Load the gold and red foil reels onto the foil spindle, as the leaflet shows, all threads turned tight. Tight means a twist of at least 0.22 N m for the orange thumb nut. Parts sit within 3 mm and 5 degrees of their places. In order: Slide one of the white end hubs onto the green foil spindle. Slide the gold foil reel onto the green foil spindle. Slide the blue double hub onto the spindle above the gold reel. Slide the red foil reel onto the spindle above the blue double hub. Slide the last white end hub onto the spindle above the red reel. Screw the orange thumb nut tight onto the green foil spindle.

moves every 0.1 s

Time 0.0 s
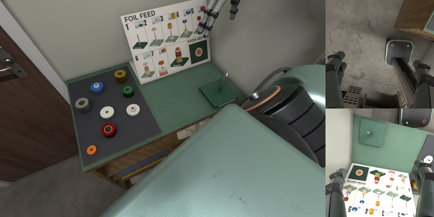C557 R547566375500600500423500436126t500425646i512574647m488574647e603535326 L396582231500600500577500564126t500575645i512426647m488426647e400509152 E460557

R501499499 L500499499
B498504498
B491515494
L500500497 B483529488
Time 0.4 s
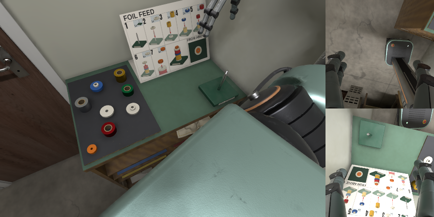C558 R547567375500600499423499436126t500425646i512574647m488574647e602534325 L396581230500600499577501564126t500575645i512426647m488426647e400508151 E460557

B477541483
B475546481
B475545481
B479538484
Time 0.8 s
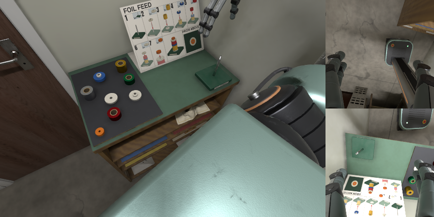C557 R547565376500600501423501436126t500425646i512574647m488574647e604535331 L396582231500600501577499564126t500575645i512426647m488426647e401510156 E460557

B486525489
B494511495
hold
R502503504
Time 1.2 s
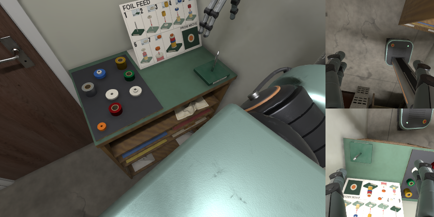C557 R547566376500600500423500436126t500425646i512574647m488574647e603535326 L396582231500600500577500564126t500575645i512426647m488426647e400508153 E460557

hold
hold
hold
hold
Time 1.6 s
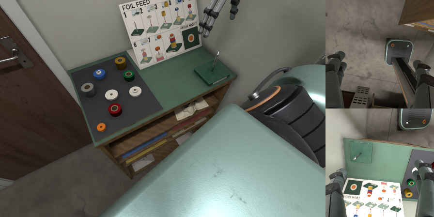C557 R547566375500600500423500436126t500425646i512574647m488574647e603535326 L396582231500600500577500564126t500575645i512426647m488426647e400509153 E460557

hold
hold
hold
hold
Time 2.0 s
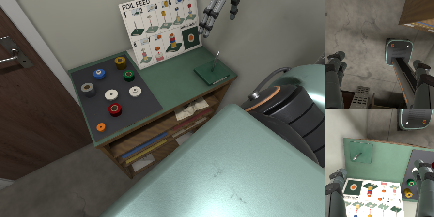C557 R547566375500600500423500436126t500425646i512574647m488574647e603535325 L396582230500600500577500564126t500575645i512426647m488426647e400508152 E460557

R500496498e500498500 L500497498
R500492498e500493500 L500493498e500493500
R501487498e500488500 L500488499e500488500
R501483499e500483500 L501483499e500483500
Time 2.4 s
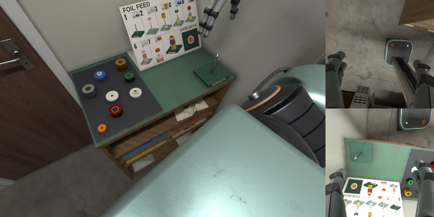C557 R547566375500600500423500436126t500425646i512574647m488574647e603536326 L396582231500600500577500564126t500575645i512426647m488426647e400509152 E460557

R501478499e500476499 L501478499e501478500
R500475499e500467496 L501475499e504473501
R500472499e500462495 L500472499e506470501
R500473498e500468497 L500474498e504473501
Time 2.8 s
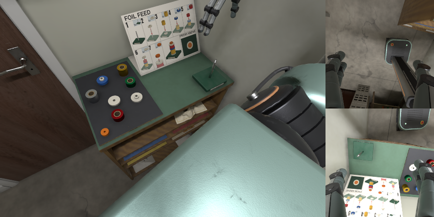C557 R547564375500600500423500436126t500425646i512574647m488574647e603531324 L396580231500600500577500564126t500575645i512426647m488426647e402507153 E460557

R500477498e500477499 L500478498e500478500
R500478499e500479500 L500479499e500479500
R500480499e500483501 L500480499e499481500
R501479499e500480501 L501479499e500479500
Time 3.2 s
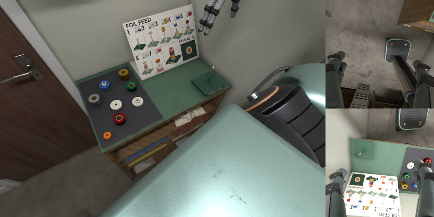C557 R547564375500600500423500436126t500425646i512574647m488574647e603531324 L396580230500600500577500564126t500575645i512426647m488426647e402507153 E460557

R501480499e500481501 L501480499e499480500
R501479499e500479500 L501479499e500479500
R500477498e500476499 L500478498e501478501
R500478498e500478499 L500479498e500479500
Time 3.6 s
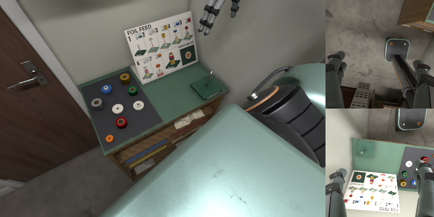C557 R547564375500600500423500436126t500425646i512574647m488574647e603531324 L396580230500600500577500564126t500575645i512426647m488426647e402507153 E460557

R500478498e500478500 L500479499e500479500
R501479499e500481501 L500479499e499479500
R501480499e500482501 L501479499e499480500
R501479499e500480501 L501479499e499479500
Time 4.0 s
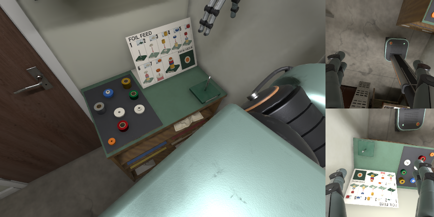C557 R547564375500600500423500436126t500425646i512574647m488574647e603532324 L396580231500600500577500564126t500575645i512426647m488426647e402508153 E460557

R501477499e500477499 L501478499e500478501
R500476498e500476499 L500477498e501477500
R500477498e500477500 L500477498e501478500
R500479498e500479500 L500479498e500479500
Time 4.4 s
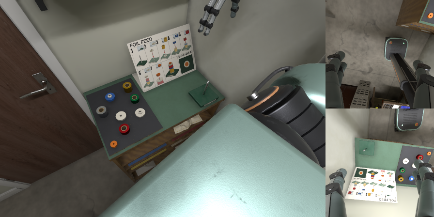C557 R547564375500600500423500436126t500425646i512574647m488574647e603531324 L396580230500600500577500564126t500575645i512426647m488426647e402507153 E460557

R501479499e500480501 L500479499e499480500
R501480499e500483501 L501480499e498481500
R501481499e500488503 L501482499e496482500
R500486498e500496505 L501486499e495487500
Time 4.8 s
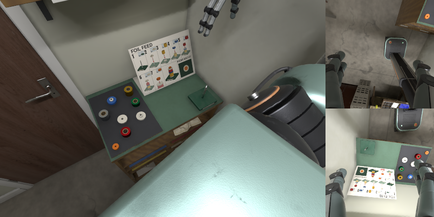C557 R547565375500600500423500436126t500425646i512574647m488574647e603533325 L396581231500600500577500564126t500575645i512426647m488426647e401508153 E460557

R500490498e500497503 L500491498e497492500
Re500497501 L500496498e499497500
hold
hold
hold
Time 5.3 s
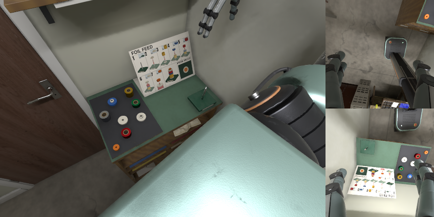C557 R547566375500600500423500436126t500425646i512574647m488574647e603535326 L396582230500600500577500564126t500575645i512426647m488426647e400509152 E460557

R500501498499499501500
R496506499498498502500
R491513499497497504500
R487519498496496505500
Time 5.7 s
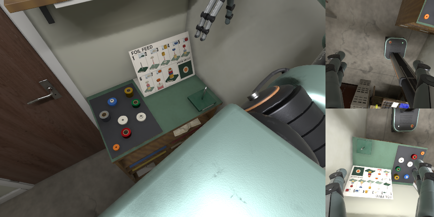C557 R544570375496600496426495433126t500425646i512574647m488574647e602537327 L396582231500600500577500564126t500575645i512426647m488426647e400509153 E460557

R483524498494495507500
R480529496493494508500
R477534494492494510500
R473539491490493513500
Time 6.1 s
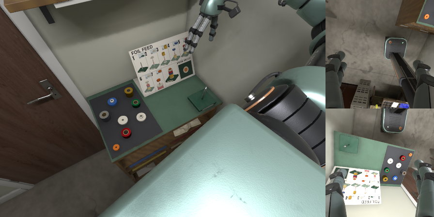C557 R534584373484597484433477429126t500425646i512574647m488574647e601544330 L396582230500600500577500564126t500575645i512426647m488426647e400509152 E460557

R472542488489494515500
R470545485489495515500 L501499499
R469548481488496517500
R468549478487497519500
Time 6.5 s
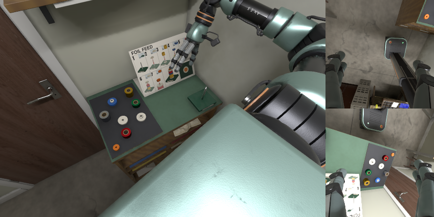C557 R520604366464587466447450431126t500425646i512574647m488574647e599560331 L396582230500600500577500564126t500575645i512426647m488426647e400508152 E460557

R469550474487499519500
R469550470486502520500
R471549468486505520500
R474547468487508519500
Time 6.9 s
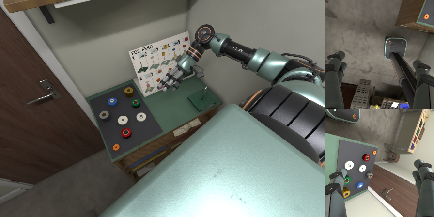C557 R506625354439563452464424446126t500425646i512574647m488574647e597580325 L396582230500600500577500564126t500575645i512426647m488426647e400508152 E460557

R477546466487510518500
R480544466487513517500
R484543466487516515500
R488543466488518513500
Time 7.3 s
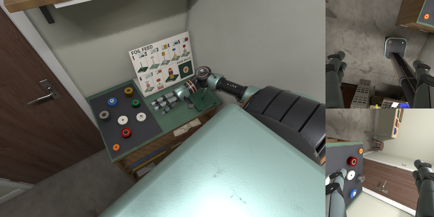C557 R497644340417536457476408469126t500425646i512574647m488574647e596599310 L396582231500600500577500564126t500575645i512426647m488426647e400508152 E460557

R493543466489520510500
R497542466489521508500
R502542466489522505500
R506541466489523502500
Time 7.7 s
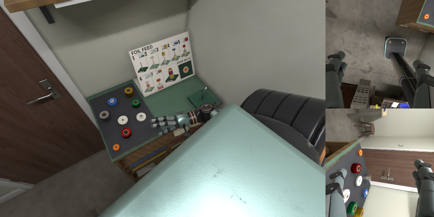C557 R496663326404521482480402492126t500425646i512574647m488574647e596609287 L396582231500600500577500564126t500575645i512426647m488426647e400508153 E460557

R510540466490523499500
R514540464490522497500
R516537464491520495500
R518534464491519494500
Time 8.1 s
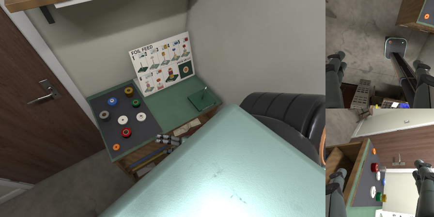C557 R502680312404526510476404513126t500425646i512574647m488574647e595611264 L396582231500600500577500564126t500575645i512426647m488426647e400508153 E460557

R520532463491518492500
R520529465492516492500
R519526465492515492500
R519523467493513492500
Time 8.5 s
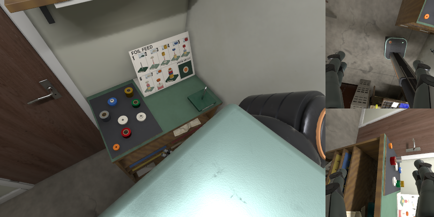C557 R510692297412539529471410531126t500425646i512574647m488574647e592607245 L396582231500600500577500564126t500575645i512426647m488426647e400508153 E460557

R517518471494511492500
R515515474494509493500
R513512477495507494500
R510509482496505495500
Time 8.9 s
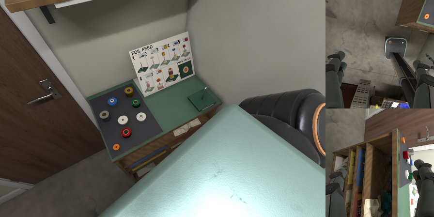C557 R516699287421549536467416542126t500425646i512574647m488574647e589603235 L396582231500600500577500564126t500575645i512426647m488426647e400508153 E460557

R507506488497504497500
R504503494498502498500
R502501498
hold
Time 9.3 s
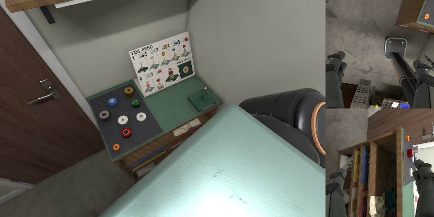C557 R518700284423552537466418545126t500425646i512574647m488574647e588601232 L396582231500600500577500564126t500575645i512426647m488426647e400508153 E460557

hold
R501499500
L503501503501499498500
L508505507503496494500
L513509512504493491500
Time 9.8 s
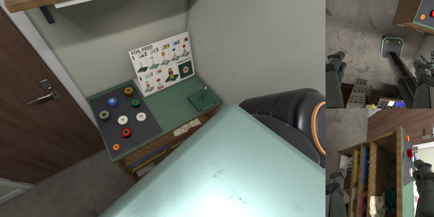C557 R518700284423552536466418545126t500425646i512574647m488574647e588601232 L398583233506600503574493567126t500575645i512426647m488426647e399510153 E460557

L517511516505490487500
R500500501 L522512521506487482500
L527513525507483478500
L528512528507479475500
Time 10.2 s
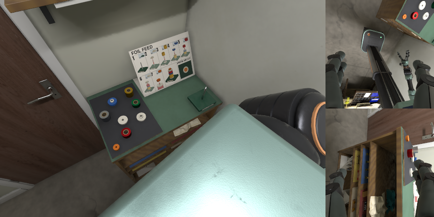C557 R518700284423552536466418545126t500425646i512574647m488574647e588601232 L409589242531594515552469579126t500575645i512426647m488426647e394514156 E460557

L528510531506475471500
L527508533504471468500
L523506535502466465500
L516505537499463461500
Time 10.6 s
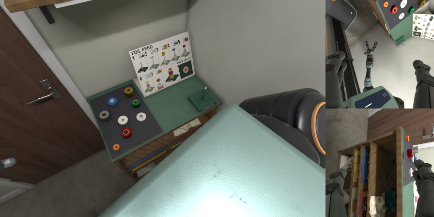C557 R518700284423552536465418545126t500425646i512574647m488574647e588601231 L420592257560569541492454588126t500575645i512426647m488426647e387528156 E460557

L507506536496461459500
L496510534492458457500
L487515530488456455500
L477524524485455454500e504539490
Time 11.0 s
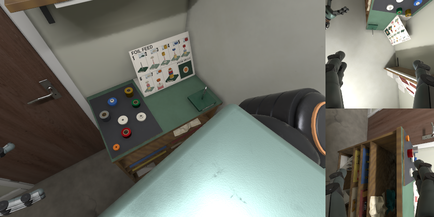C557 R518700284423552536465418545126t500425646i512574647m488574647e589601232 L417597271558537573423496564126t500575645i512426647m488426647e385546155 E460557

L471535514483456455500e508535489
L467546504481455454500
L467555492480457456500
L470563481478458458500
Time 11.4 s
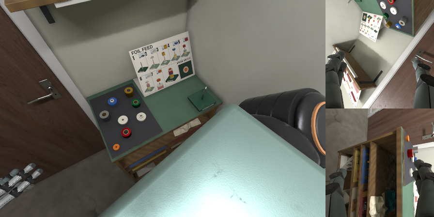C557 R518700284423552536465418545126t500425646i512574647m488574647e589601232 L402618271525532591423563499126t500575645i512426647m488426647e390561149 E460557

L476569470477459459500
L485569461478461462500
L492568454479463465500
L500562450480467470500
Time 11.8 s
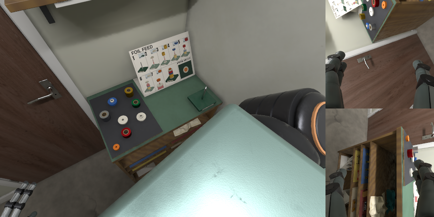C557 R518700284423552536465418545126t500425646i512574647m488574647e588601232 L395648254498555584483582446126t500575645i512426647m488426647e400570141 E460557

L507555450481471473500
L511547452483474476500
L513539457485478480500
L513529464487482485500
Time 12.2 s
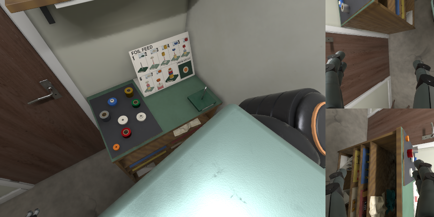C557 R518700284423552537466418545126t500425646i512574647m488574647e588601232 L399668233491575566531565430126t500575645i512426647m488426647e408573135 E460557

L511521473490487489500
L508512484494492494500
L504505493497497497500
hold
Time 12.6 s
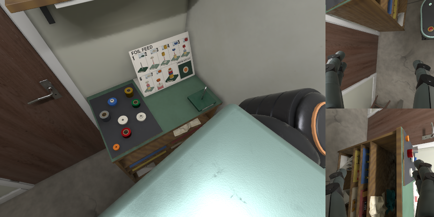C557 R518700284423552537466418545126t500425646i512574647m488574647e588601232 L402673227492580559543556430126t500575645i512426647m488426647e412574133 E460557

hold
L500499501
hold
B500500498
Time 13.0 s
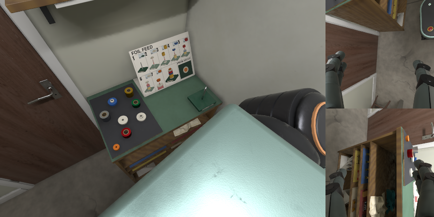C557 R518700284423552537466418545126t500425646i512574647m488574647e588601232 L402673226492580559543556429126t500575645i512426647m488426647e411573133 E460557

B502498492
B504496483
B505494473
B506492465
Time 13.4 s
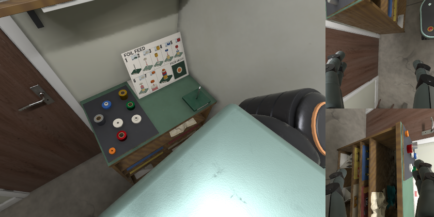C557 R518700284423552537466418545126t500425646i512574647m488574647e588601233 L402673227492580559543556429126t500575645i512426647m488426647e412573132 E460557

B508489458
B510487450
B511486443
B511485436
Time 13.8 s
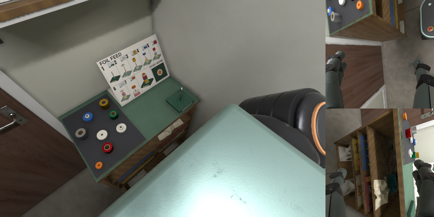C557 R518700284423552537466418545126t500425646i512574647m488574647e588601233 L402673227492580559543556429126t500575645i512426647m488426647e413573130 E460557

L500500501 B512484431
B513482426
B514481424
B514480421
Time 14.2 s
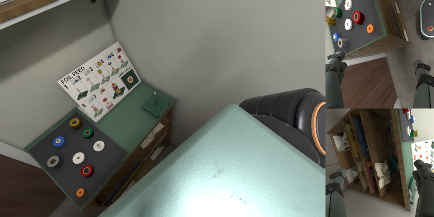C557 R518700284423552537466418545126t500425646i512574647m488574647e588601233 L402673227492580559543556429126t500575645i512426647m488426647e414573129 E460557

B514480418
B515480417
B515480417
B514480418
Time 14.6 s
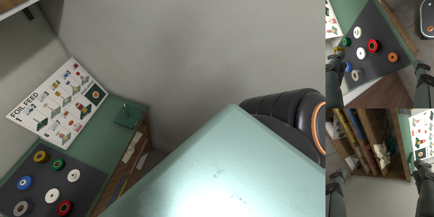C557 R518700284423552536465418545126t500425646i512574647m488574647e588601233 L402673226492580559543556429126t500575645i512426647m488426647e414573129 E460557

B514480420
B514481422
B513482427
B512483430
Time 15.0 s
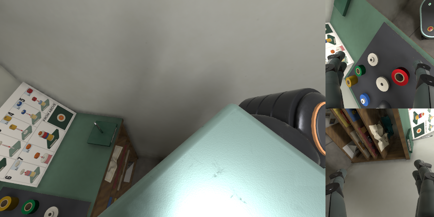C557 R518700284423552536466418545126t500425646i512574647m488574647e588601232 L402673226492580559543556429126t500575645i512426647m488426647e413573129 E460557

B512485436
B511486440
B510487448
B508489455
